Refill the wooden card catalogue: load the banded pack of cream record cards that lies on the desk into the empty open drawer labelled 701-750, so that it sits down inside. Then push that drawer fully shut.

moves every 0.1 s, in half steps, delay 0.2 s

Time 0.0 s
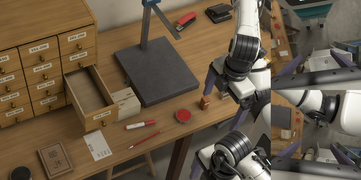C553 R575745417500600500545500411128e593695489 L561755354500600500544500410128e610705300

hold
R494510499489492495500
R484528502473482486500
R473540506462476481500
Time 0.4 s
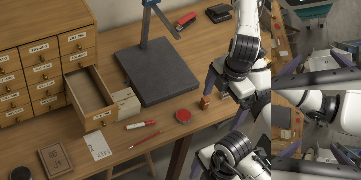C553 R575746417501600497547497412128e591697490 L561755354500600500544500410128e610705300

R470546504459476480500
R472546499458480482500
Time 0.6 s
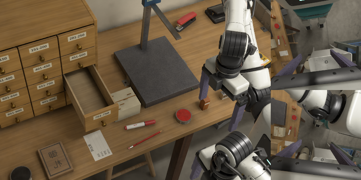C553 R572750418509598483554481418128e584708498 L561755354500600500544500410128e610705300

R473548497460484482500
R470552498462490481500
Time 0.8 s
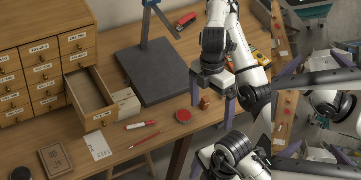C553 R569755418519593468558464427128e578723504 L561755354500600500544500410128e610705300

R468558497467494481500
R467564496472502479500
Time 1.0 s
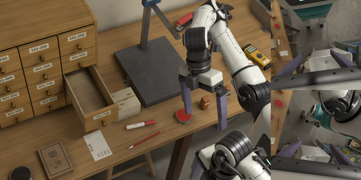C553 R565761418527586456558449436128e572741507 L561755354500600500544500410128e610705300

R464570497476512474500
R466572503480524470500e518662469
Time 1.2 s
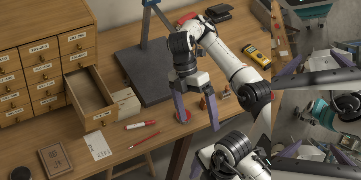C553 R562768417533578446553438443128e569760506 L561755354500600500544500410128e610705300

R468572508482534466500e552640475
R472570514482542466500e584610486
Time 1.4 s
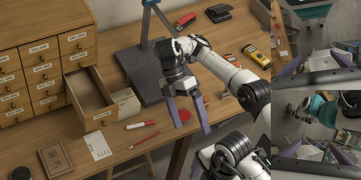C553 R558776418537568437540427445128e570779503 L561755354500600500544500410128e610705300

R475564517485548465500e604576502
R479558524487550466500e609558499
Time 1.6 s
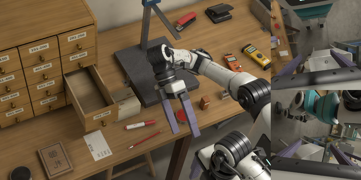C553 R554784419535558427521419446128e579792501 L561755354500600500544500410128e610705300

R482554527487550466500e608556488
R483550530487552466500
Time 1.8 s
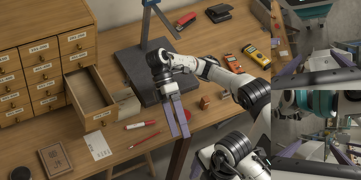C553 R552790422527549417499414449128e592799501 L561755354500600500544500410128e610705300

R483548534488552467500
R485546539488552468500
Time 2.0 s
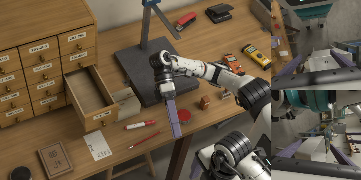C553 R550796425516541410478413456128e604805498 L561755354500600500544500410128e610706300

R486544542488552468500
R488544547488550468500
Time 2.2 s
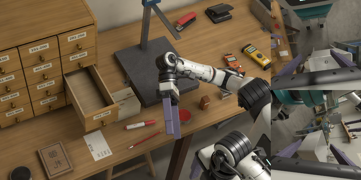C553 R548801429502535407459415467128e615809494 L561755354500600500544500410128e610705300

R488544552486550468500
R488544558486552468500
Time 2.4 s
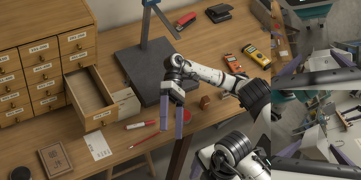C553 R547806434488531406444420481128e625811489 L561755354500600500544500410128e610705300

R487544564486552468500
R487546575484550467500e555502459
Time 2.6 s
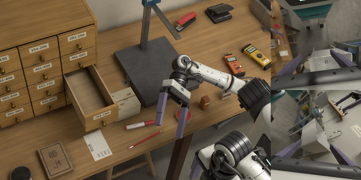C553 R546811441473528408432427498128e634811485 L561755354500600500544500410128e610705300

R487548586482550466500
R487550595482548466500
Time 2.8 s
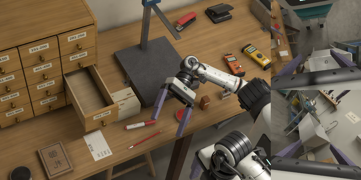C553 R544816449459527413425437516128e641811480 L561755354500600500544500410128e610705300

R487548601482546466500
R484546602479546467500
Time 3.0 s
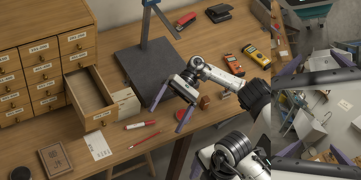C553 R543821460446527420422449535128e645811477 L561755354500600500544500410128e610705300

R484546602480544470500
R483544604480542472500
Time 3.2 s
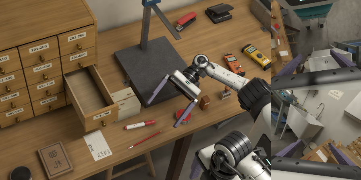C553 R541826471437528428424462552128e646810477 L561755354500600500544500410128e610705300

R481542605481542474500
R477542603483542475500
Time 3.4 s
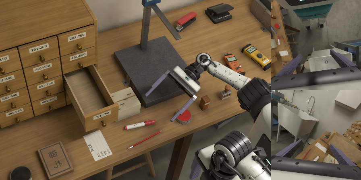C553 R540831483429530436430475567128e646809478 L561755354500600500544500410128e610705300

R474542600485538474500
R470538589490532474500
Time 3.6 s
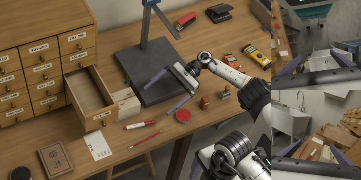C553 R537836494422532446440487579128e645809480 L561755354500600500544500410128e610705300

R466534573496524474500
R466528553502516479500
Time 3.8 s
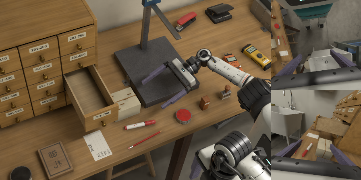C553 R534840504420538454449496586128e642807484 L561755354500600500544500410128e610705300

R470522535507508483500
R479514517507504488500
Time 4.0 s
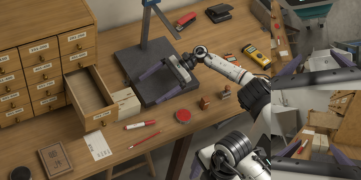C553 R530843511420544459454500589128e639805488 L561755354500600500544500410128e610705300

hold
hold
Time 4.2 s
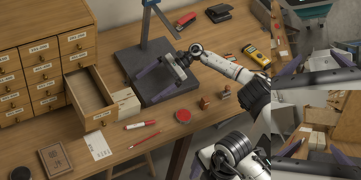C553 R528845513422549461455500589128e637804491 L561755354500600500544500410128e610705300

R498502499
R483512493
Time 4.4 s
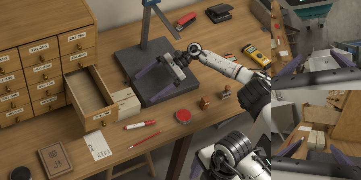C553 R527845513422550462456500590128e637804491 L561755354500600500544500410128e610705300

R468524484
R459530478
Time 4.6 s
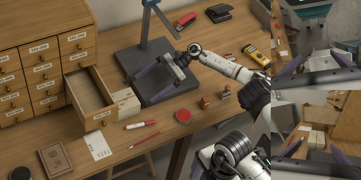C553 R526846512422550462456500590128e636805491 L561755354500600500544500410128e610705300

R458528477
R463522480
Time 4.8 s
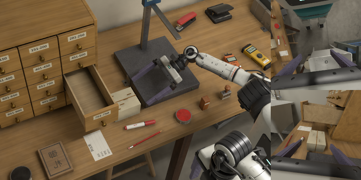C553 R521850510422550462456500590128e633806491 L561755354500600500544500410128e610705300

R473518486e478514495
R485510494
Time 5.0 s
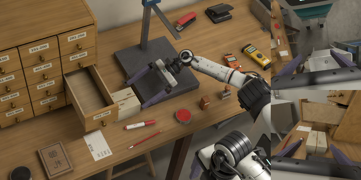C553 R517852508422550462456500590128e631808491 L561755354500600500544500410128e610705300

R496502498
hold
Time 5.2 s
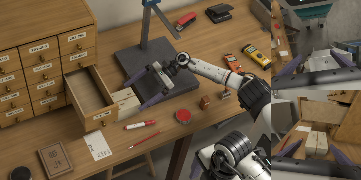C553 R515853507422550462456500590128e629809490 L561755354500600500544500410128e610705300

R500500500500500500460
R500500500500500500460
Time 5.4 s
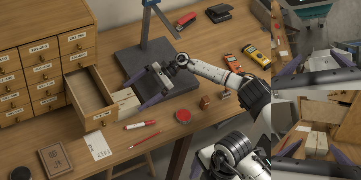C553 R515853507422550462456500590128e629809490 L561755354500600500544500410128e610705300

R500500500500500500460
R500500500500500500467
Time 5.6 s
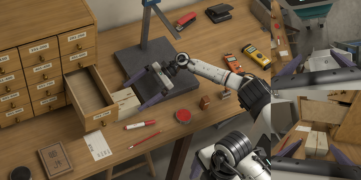C553 R515853507422550462456500590119e629809490 L561755354500600500544500410128e610705300

R501500498
hold
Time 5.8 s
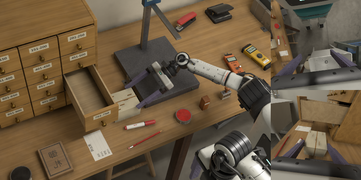C553 R515853507422550462456500590099e629809490 L561755354500600500544500410128e610705300

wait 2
R502478496500504500500
R507456494500510500500
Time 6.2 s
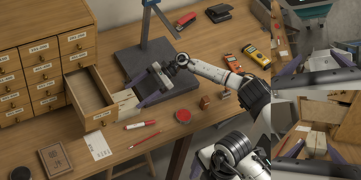C553 R515853507422550462456500590099e629809490 L561755354500600500544500410128e610705300

R509432493499520502500
R518422488499530502500
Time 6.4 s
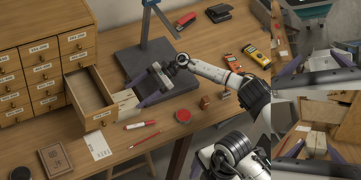C553 R516851506422551464458500591099e633807490 L561755354500600500544500410128e610705300

R522416485498534504500e571480472
R521414483498532506500e555498459
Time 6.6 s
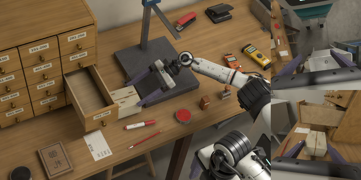C553 R517844506419552472467500594099e641804489 L561755354500600500544500410128e610705300

R521416483498532504500e541512450
R520414485498534504500e530512456
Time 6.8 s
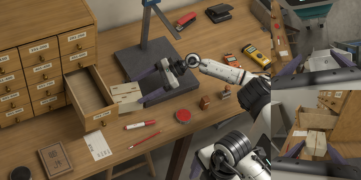C553 R520835504416552484480499598099e647803485 L561755354500600500544500410128e610705300

R514404489498530504500
R507396494498522504500
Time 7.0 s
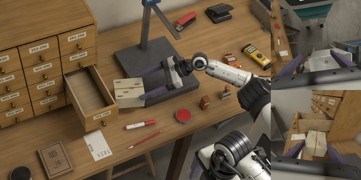C553 R523826503415552495494499600099e651805480 L561755354500600500544500410128e610705300

R493394506
R478398515499498502500e445492557
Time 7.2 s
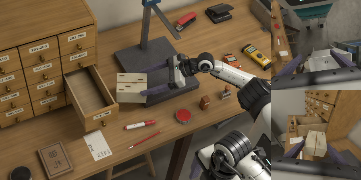C553 R524816502415552505505499600099e650804481 L561755354500600500544500410128e610705300

R461402514498498499500e424490569
R448410508500504500500
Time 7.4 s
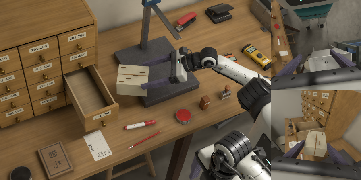C553 R523804503415552506507500600099e645802488 L561755354500600500544500410128e610705300

R439428495500516500500
R435450483500528500500
